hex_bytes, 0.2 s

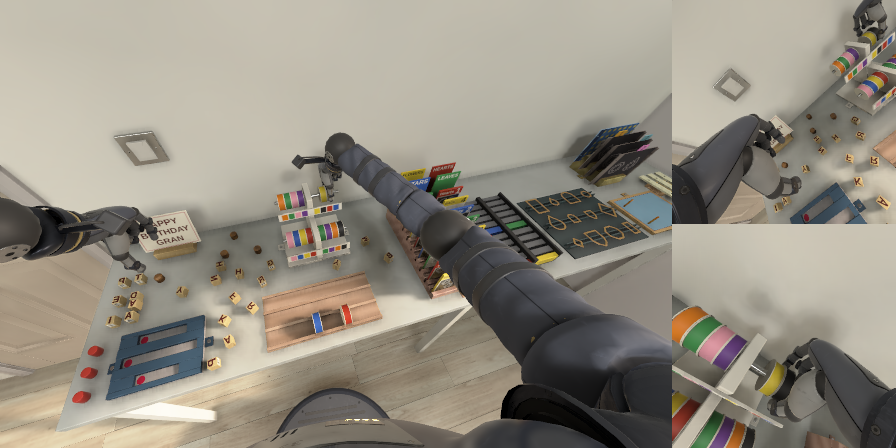R -26 541 588, 3 99 -10, -28 11 95, 34, tips 15 13 124, 15 79 126, 6 45 63, -10 42 56, -22 42 51. L -367 400 268, 0 100 0, 13 0 -99, 38, tips 15 -10 124, 15 -83 125, 6 -43 74, -10 -41 66, -22 -40 59. Base. Camera 1506, 0 77 64, 100 0 0

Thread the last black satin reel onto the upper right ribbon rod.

8027FC7388008008009788017E97FF8018197FF8007F38278037F981B7F77FD8118008008008008008009A2800800800800800800800800800800800800800800800800800800
